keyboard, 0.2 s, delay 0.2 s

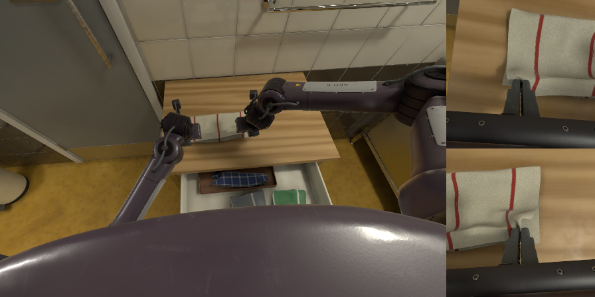R 96 613 421, -5 91 41, 99 -1 15, 2. L -136 613 380, -4 92 40, 99 -1 14, 2. Base. Camera 784, 0 88 47, 100 0 0

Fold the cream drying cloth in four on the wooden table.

R> d1 f8 k1 e1 L> a1 f7 w4 e1
